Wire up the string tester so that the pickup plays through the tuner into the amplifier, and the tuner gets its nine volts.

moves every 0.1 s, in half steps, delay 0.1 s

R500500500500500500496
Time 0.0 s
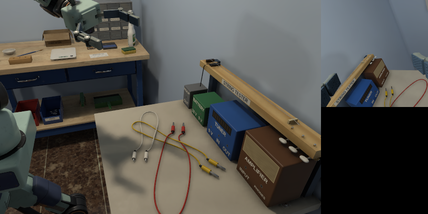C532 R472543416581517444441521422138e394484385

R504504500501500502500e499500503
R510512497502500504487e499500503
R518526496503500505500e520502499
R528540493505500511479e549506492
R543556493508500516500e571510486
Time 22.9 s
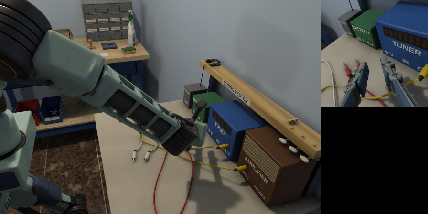C532 R529619410530552580594500465028e447523335

R483504524470482508500
R484502523469482506500
R486504522471484505500
R489504519476486505500e503476576
R489502514481488502500e501480571
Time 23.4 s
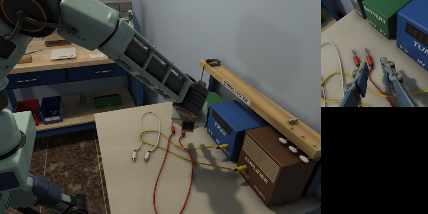C532 R524620418511575565599500484028e449514356

R492500511487492500500e497486550
R495500507491496500500e498492532
hold
hold
hold
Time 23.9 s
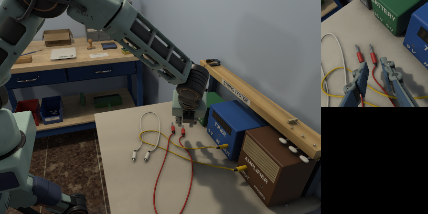C532 R522620421505582557600500491028e449510368

R500508504500498500500
R500518509e511508514
R501532515500496500500e519514522
R500542522500494500500
R501548524500494500500
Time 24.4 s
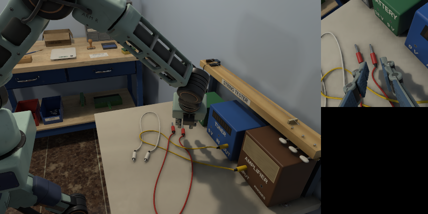C532 R522624423504582557600500493028e451512370

R498546523
R499538521500498500500
R499526516
R501516511
R501508506
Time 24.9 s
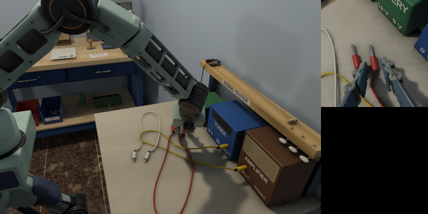C532 R522635428502582557600501496028e457519373

hold
hold
R500502500500500500472
hold
hold
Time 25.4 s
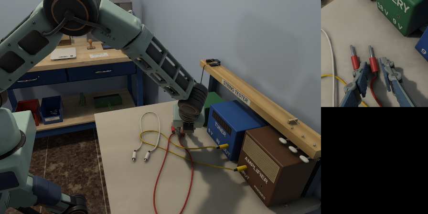C532 R522636429502582557600500496023e458520373

hold
hold
hold
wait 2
R500494500
R500488500500502500500
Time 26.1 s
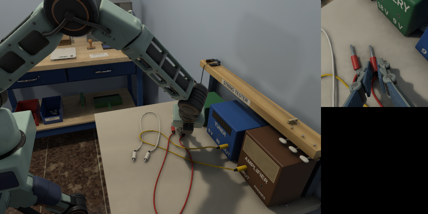C532 R522636429502582557600500496013e458520373

R502482499500506500500
R502478499500512500500
R503472496498520501500
R504468494498526501500
R503466492500532500500
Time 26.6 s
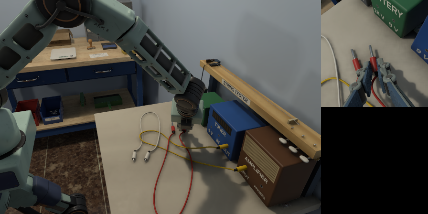C532 R522631429507582557599500486013e454515374

R503466492500536500500
R504472489500536500500
R504478485498538501500
R503484479498538501500
R503490474500536500500
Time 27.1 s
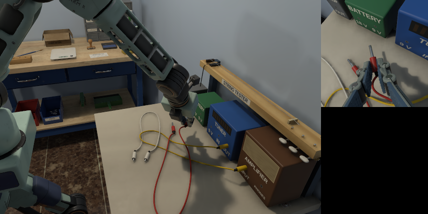C532 R523623426526582551589500455013e444505375

R502496468500538500500
R503500465498538501500
R501500466498536501500
R501500466499536498500
R501502464499538498500
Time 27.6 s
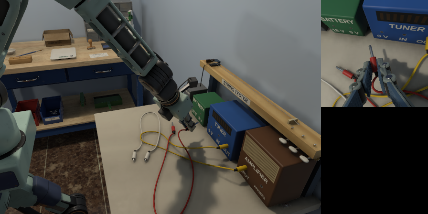C532 R524622418542582539568500426013e437499376

R501502464498538501500
R505504469498534501500
R508506474500530500500
R516510481500524500500
R522512490500518500500
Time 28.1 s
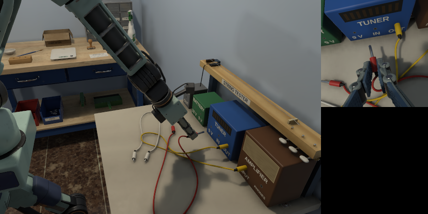C532 R525622409552582523539500408013e434498375

R524514499498512501500
R521512503
R519508507499502498500
R512506503
hold
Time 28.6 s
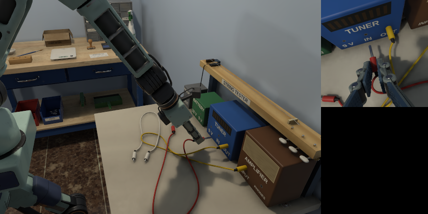C532 R530626408554582517530500405013e439501380

hold
R500500500
hold
hold
R504500503
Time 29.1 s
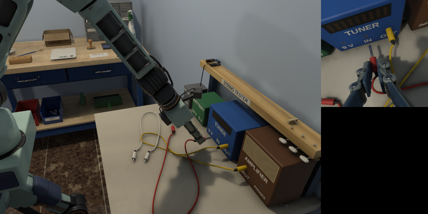C532 R531626408555582517530500405013e439501379

R507500505
R511502508
R516502510
R520500510500502500500
R521500512
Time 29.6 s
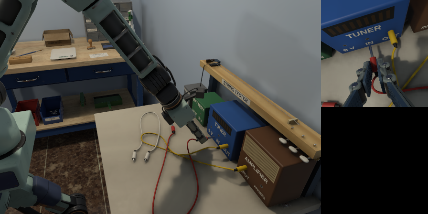C532 R534626410554582517530500405013e440502385

R523498511
R527498509
R529498510
R532498511
R535498512
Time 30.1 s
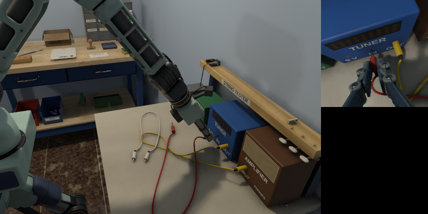C532 R540627412554583517529500404013e441505397

R535498512
R535496512
R532496511
R522496509
R517496507
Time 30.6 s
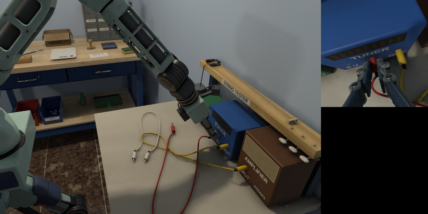C532 R544627414552584516530500405013e443509403

R512496506
R506496504
R501496502
R497496499
R496496500
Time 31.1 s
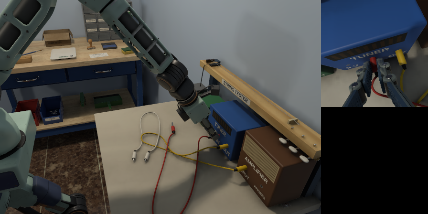C532 R544627414554583516530499404013e443508402

hold
hold
R497496499500500500515
hold
hold
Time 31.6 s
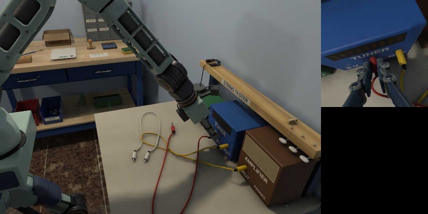C532 R544627414554583516530499404015e443508401

hold
hold
hold
R498500501500498500500
R498498501500496500500
R496494500502490499500
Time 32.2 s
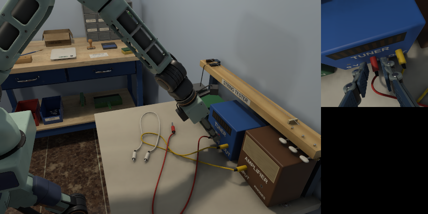C532 R544626414554582517530499405028e443507400

R493490499503482501500
R491484495501476502500
R490480498500470500500
R488478499500466500500
R486480498500464500500
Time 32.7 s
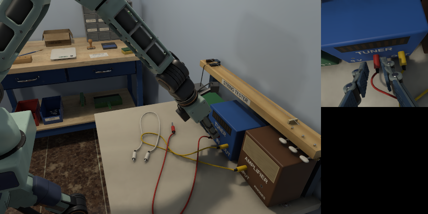C532 R542623413550582527547500412028e442505393

R484480499500464500500
R482482500502464499500e501498466
R477488502503464501500e504500467
R472496502501464502500
R468500507500462500500
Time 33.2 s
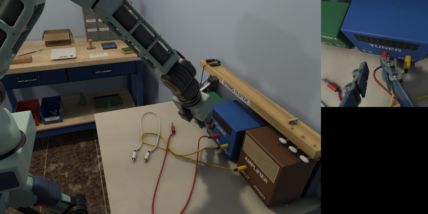C532 R537618413538582542574500433028e442504385

R464504508502464499500
R461506507502464499500
R462506509501464502500
R462506509501464502500
R460508508500464500500
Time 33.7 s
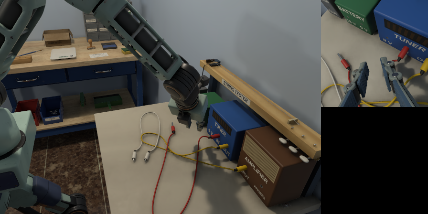C532 R527619415522582553593500462028e444505380

R461508507500464500500
R462506509500464500500
R466506508501468502500
R472506507501474502500
R480504505500480500500
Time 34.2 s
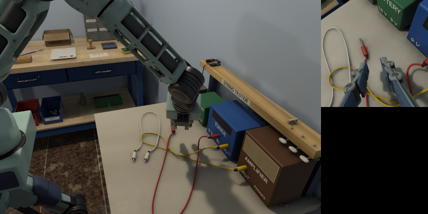C532 R516621417503582557600500495028e446507379

R486502502500486500500
R492500502
R497502499500498500500
hold
hold
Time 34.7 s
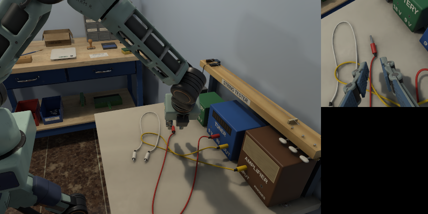C532 R513621418497582557600500506028e447508379

hold
R501504506
R500510513
R499520525
R496528533
R497536539
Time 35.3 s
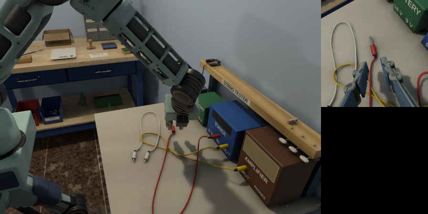C532 R513624421497582557600500506028e449509380

R497538544
R498534537
R499530529
R499524521500500500500
R498518514
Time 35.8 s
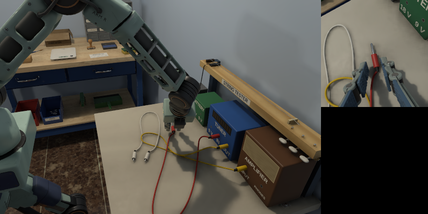C532 R512633431497582557600500506028e453514384

R499512507
R500508504
hold
hold
R498502501500500500472
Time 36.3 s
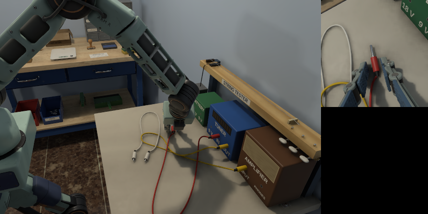C532 R512636433497582557600500506028e454515385

hold
hold
R500500500
hold
hold
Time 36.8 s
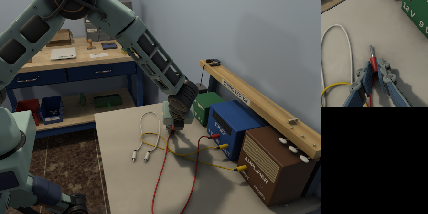C532 R512636433497582557600500506013e454515385

hold
hold
R500496500
R501490502500502500500
R500482504500506500500
R501474506500512500500
